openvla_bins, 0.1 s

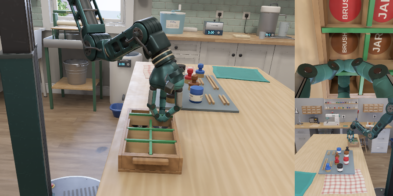R 43 53 753, -7 93 37, -86 -24 44, 1, tips 0 -7 151, 6 3 151, -12 7 152. Base. Camera 1251, 4 -93 -35

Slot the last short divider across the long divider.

128 131 129 128 128 128 10 128 128 128 128 128 128 128 128 128 128 128 128
